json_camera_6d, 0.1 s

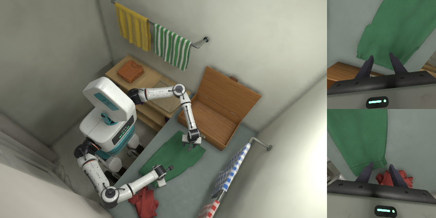R -37 497 1346, -6 52 85, 35 81 -47, 60. L 192 277 1468, -1 46 89, -99 -14 7, 60. Base. Camera 2303, 5 -51 -86
{"right": {"position": [-0.037, 0.497, 1.346], "rotation": [0.934, -0.271, 0.234, 0.352, 0.810, -0.469], "gripper": 0.060}, "left": {"position": [0.192, 0.277, 1.468], "rotation": [-0.160, 0.877, -0.453, -0.987, -0.144, 0.069], "gripper": 0.060}, "base": [0.000, 0.000, 0.000]}

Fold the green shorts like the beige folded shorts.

{"right": {"position": [-0.032, 0.494, 1.346], "rotation": [0.972, -0.167, 0.164, 0.227, 0.838, -0.495], "gripper": 0.060}, "left": {"position": [0.146, 0.275, 1.463], "rotation": [-0.030, 0.877, -0.480, -0.999, -0.043, -0.017], "gripper": 0.060}, "base": [0.000, 0.000, 0.000]}
